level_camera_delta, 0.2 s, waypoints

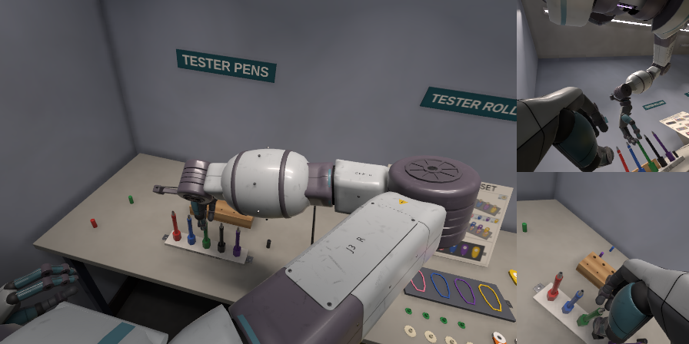R -117 608 538, 0 99 -11, 9 11 99, 22, tips 21 37 153, 33 79 155, 9 79 155. L -417 631 323, 74 26 62, -20 97 -17, 30, tips 22 -33 154, 30 -83 155, 6 -84 154. Base. Camera 1598, 5 60 80, 100 -8 0

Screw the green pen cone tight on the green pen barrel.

R501498500501457502499t500500500i500500500m500500500 L500500500500500500501t500500500i500500500m500500500 B500500500
